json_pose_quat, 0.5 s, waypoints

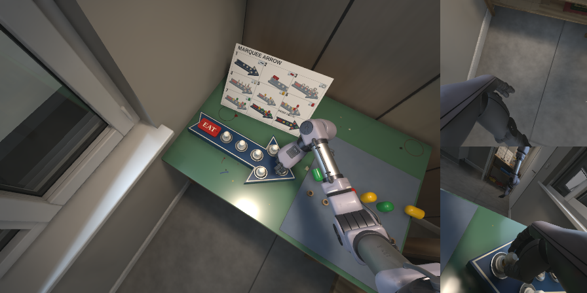R 372 -335 895, 1 0 -100, -33 94 0, 21, tips 15 29 125, 22 65 126, 5 64 125, -11 40 66, -27 38 60. L -166 258 660, -79 -9 -61, -61 -4 79, 96, tips 15 12 123, 26 -105 124, 5 -106 125, -16 -106 122, -40 -102 103. Base. Camera 215 -15 1734, 35 -10 -93, -27 -96 0
{"right": {"position": [0.372, -0.335, 0.895], "rotation": [0.004, -0.167, 0.986, 0.001], "gripper": 0.021, "thumb": [0.015, 0.029, 0.125], "index": [0.022, 0.065, 0.126], "middle": [0.005, 0.064, 0.125], "ring": [-0.011, 0.040, 0.066], "little": [-0.027, 0.038, 0.060]}, "left": {"position": [-0.166, 0.258, 0.660], "rotation": [0.336, 0.659, -0.608, -0.288], "gripper": 0.096, "thumb": [0.015, 0.012, 0.123], "index": [0.026, -0.105, 0.124], "middle": [0.005, -0.106, 0.125], "ring": [-0.016, -0.106, 0.122], "little": [-0.040, -0.102, 0.103]}, "base": [0.000, 0.000, 0.000]}

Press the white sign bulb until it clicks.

{"right": {"position": [0.370, -0.334, 0.894], "rotation": [-0.003, 0.304, 0.953, 0.001], "gripper": 0.003, "thumb": [0.016, 0.045, 0.119], "index": [0.021, 0.055, 0.122], "middle": [0.005, 0.057, 0.122], "ring": [-0.011, 0.040, 0.061], "little": [-0.027, 0.038, 0.056]}, "left": {"position": [-0.168, 0.256, 0.660], "rotation": [0.337, 0.658, -0.609, -0.289]}}
